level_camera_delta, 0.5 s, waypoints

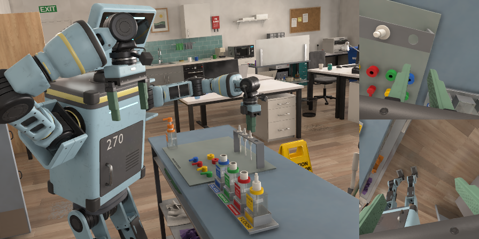R -143 180 826, 0 100 0, -49 0 -87, 110. L 298 455 1463, 0 100 0, 27 0 -96, 28. Base. Camera 1515, -2 25 97, 100 9 0

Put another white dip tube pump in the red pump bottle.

R500500500500500500500 L515513588500500500500 B500500500
